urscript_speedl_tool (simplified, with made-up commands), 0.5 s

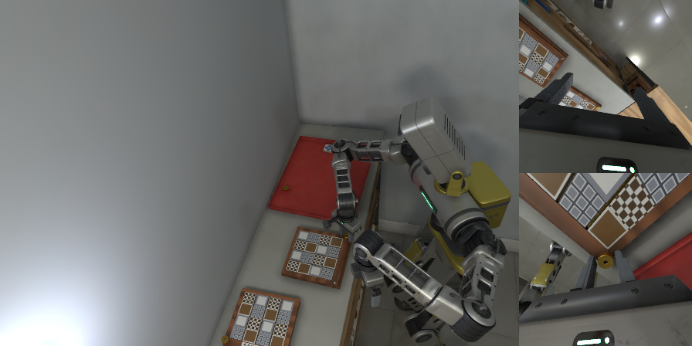R 112 1424 1007, 0 100 0, -61 0 79, 34. L 127 1169 645, 0 100 0, 19 0 -98, 110. Base. Camera 1466, -12 71 70, 99 16 0

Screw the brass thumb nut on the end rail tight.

right: speedl(in_tool([0.000, 0.001, -0.001, 0.01, 0.00, -2.02]), a=5)
right: rq_move(175)
left: speedl(in_tool([0.000, 0.000, 0.000, 0.00, 0.00, 0.00]), a=5)
left: rq_move(0)
set_base([0.000, 0.000, 0.000])
